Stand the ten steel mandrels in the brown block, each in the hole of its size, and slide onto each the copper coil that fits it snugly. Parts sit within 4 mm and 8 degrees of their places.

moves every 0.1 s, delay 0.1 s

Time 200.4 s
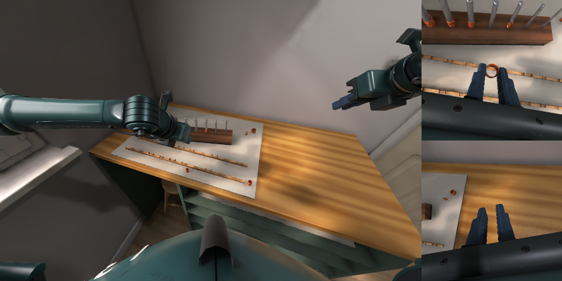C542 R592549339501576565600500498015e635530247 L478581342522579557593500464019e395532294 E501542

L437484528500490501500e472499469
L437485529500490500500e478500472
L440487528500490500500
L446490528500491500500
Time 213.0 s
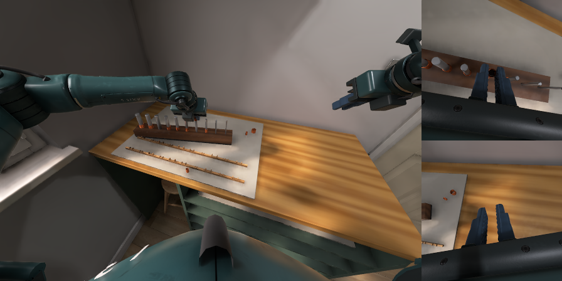C542 R592549339501576565600500498015e635530247 L488579368509579561599500486012e414529305 E501542

hold
L500506500
L500512500e501503501
L500519500e503504502
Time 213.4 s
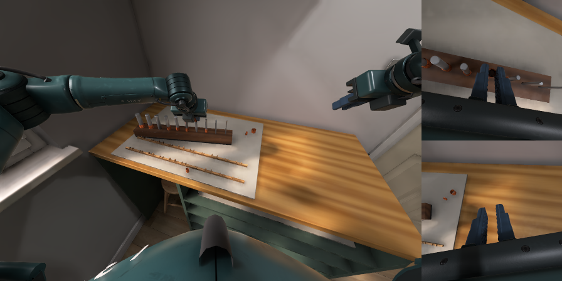C542 R592549339501576565600500498015e635530247 L488580368509579561599500486012e414529305 E501542

L500523500e502508502
L500526500
L500526500
L500522500
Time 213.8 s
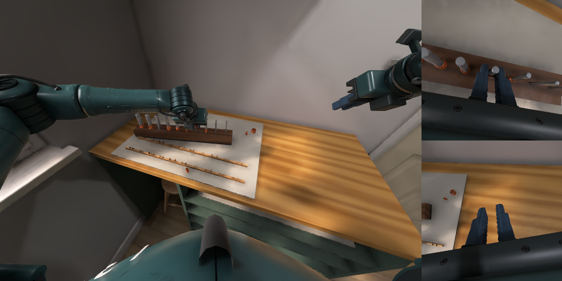C542 R592549339501576565600500498015e635530247 L488589368509579561599500486012e414532306 E501542

L499518500
L499511501
L500508500
L500506500
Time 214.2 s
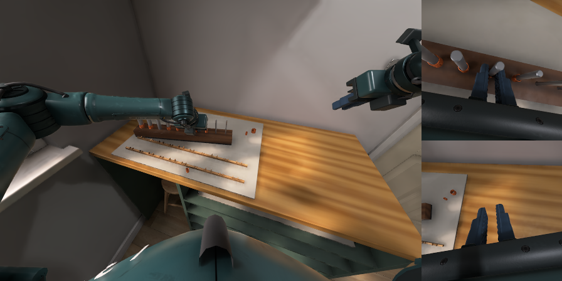C542 R592549339501576565600500498015e635530247 L488593368509578562599500486012e414535306 E501542

L500504500
hold
hold
L500503500499500500513
hold
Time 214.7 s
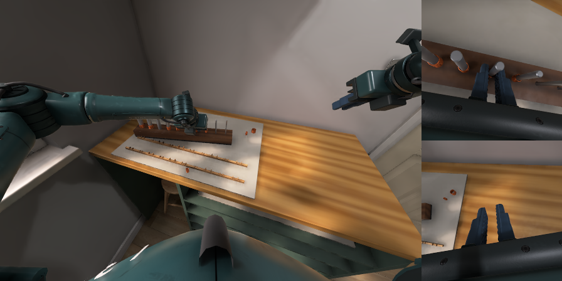C542 R592549339501576565600500498015e635530247 L488593368509578561599500486012e415535306 E501542

hold
hold
L499499499
L499491492
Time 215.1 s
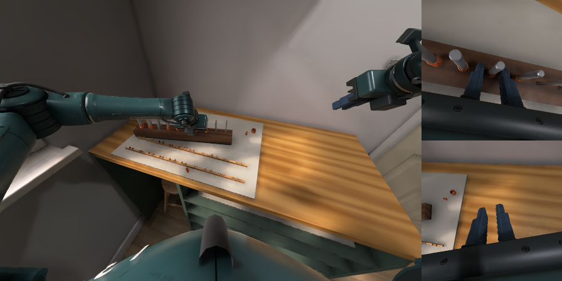C542 R592549339501576565600500498015e635530247 L488594368509579561599500486025e415535306 E501542

L501481483
L507472472500501500500
L517471464500503500500
L533482464500505500500e518485505
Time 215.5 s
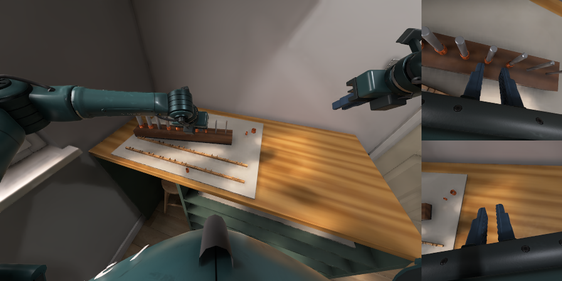C542 R592549339501576565600500498015e635530247 L490585359510579561599500485025e413532305 E501542

L549494469500507500500e535492512
L562504484500507501500e549499516
L566508500500507500500e557506515
L567509515500507500500e559509511
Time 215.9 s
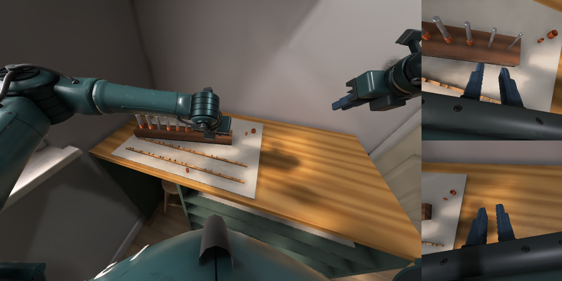C542 R592549339502576565600500498015e635530247 L514584350515579560597500475025e431529310 E501542

L564509525500507500500e557511506
L554511529500505500500
L544513529500504499500
L528513523
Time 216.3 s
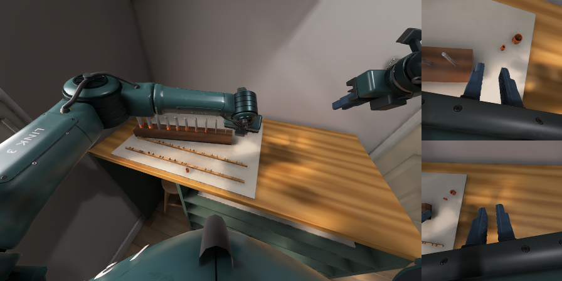C542 R592549339502576565600500498015e635530247 L537588360519579558595500468025e453534312 E501542

L516513517501502499500
L506508510501501500500
hold
hold
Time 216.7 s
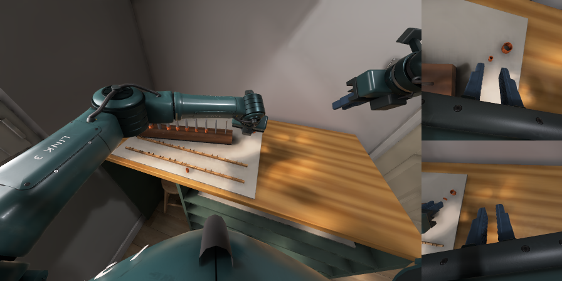C542 R592549339502576565600500498015e635530247 L542592364521579558594500466025e459537311 E501542

hold
L501505506
L503511511
L504515513
L504516513
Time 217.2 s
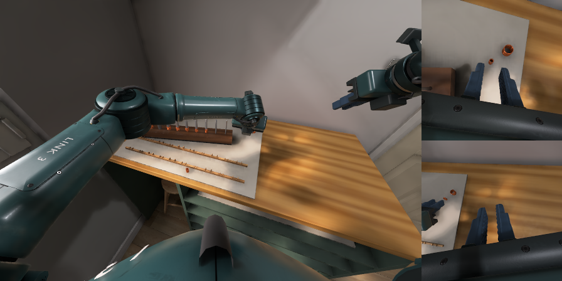C542 R592549339502576565600500498015e635530247 L543594367521579558594500466025e461540311 E501542

L504515512
L503514510
L502510507
L501506504
